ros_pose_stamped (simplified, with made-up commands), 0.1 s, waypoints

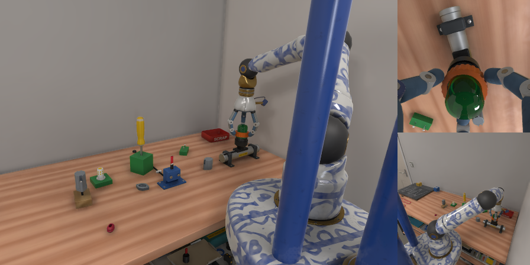R 564 -91 128, 1 0 -100, -87 49 -1, 57, tips 0 -36 146, 32 19 147, -33 18 147. Base. Camera -394 461 506, 88 -33 -34, -34 -94 4
pose: {position: {x: 0.5637, y: -0.0909, z: 0.1284}, orientation: {x: -0.507, y: 0.862, z: -0.002, w: 0.006}}
gripper: {position: 0.0573}
thumb: {thumb_x: 0.0000, thumb_y: -0.0357, thumb_z: 0.1462}
index: {index_x: 0.0317, index_y: 0.0186, index_z: 0.1466}
middle: {middle_x: -0.0328, middle_y: 0.0179, middle_z: 0.1467}
base: {forward: 0.0000, left: 0.0000, turn_left: 0.000}

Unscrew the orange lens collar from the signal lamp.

pose: {position: {x: 0.5632, y: -0.0906, z: 0.1399}, orientation: {x: -0.507, y: 0.862, z: -0.002, w: 0.005}}
gripper: {position: 0.0622}
thumb: {thumb_x: 0.0000, thumb_y: -0.0375, thumb_z: 0.1462}
index: {index_x: 0.0338, index_y: 0.0201, index_z: 0.1466}
middle: {middle_x: -0.0336, middle_y: 0.0186, middle_z: 0.1467}
base: {forward: -0.0002, left: 0.0000, turn_left: 0.000}
